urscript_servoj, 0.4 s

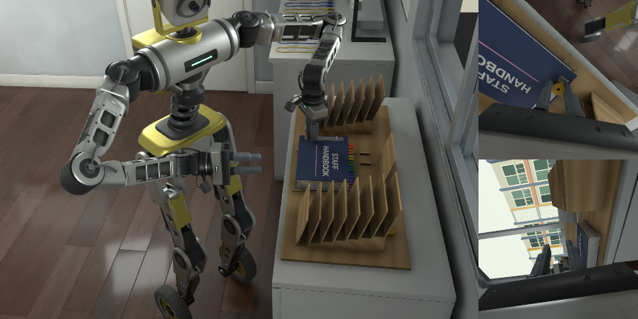R joints 66 55 -117 133 -64 -48 23, 373 -45 1020, 70 71 -1, 6 -7 -100, 30. L joints 71 66 -84 130 -103 87 -50, 325 238 949, 0 1 -100, -91 41 0, 24. Torso joints 468. Base. Camera 1175 -778 1894, -60 51 -62, 67 74 -5
servoj([1.1593, 0.9650, -2.0475, 2.3297, -1.1151, -0.8461, 0.4055]) # right
rq_move(186) # right
servoj([1.2400, 1.1533, -1.4574, 2.2713, -1.7969, 1.5172, -0.8779]) # left
rq_move(200) # left
set_torso([0.468])
set_base([0.000, 0.000, 0.0000])

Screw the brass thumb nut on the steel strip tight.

servoj([1.1593, 0.9655, -2.0475, 2.3296, -1.1160, -0.8456, 0.4065]) # right
servoj([1.2493, 1.1556, -1.4692, 2.2745, -1.7934, 1.5053, -1.7604]) # left
rq_move(254) # left
set_base([0.000, 0.000, 0.0004])
